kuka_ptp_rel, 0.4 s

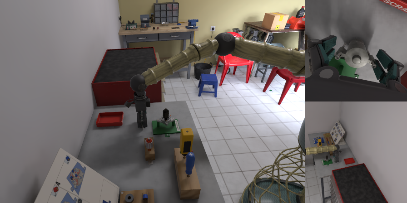R joints 104 8 53 54 -56 -72 19, 972 -19 47, 0 0 -100, 29 -96 0, 100. Torso joints 572. Camera 729 699 695, 20 -79 -57, -98 -22 -4

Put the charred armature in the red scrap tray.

PTP_REL {A1 3.47, A2 0.46, A3 1.42, A4 0.49, A5 0.35, A6 -3.64, A7 -1.26}
SET_torso({t1 1.4})
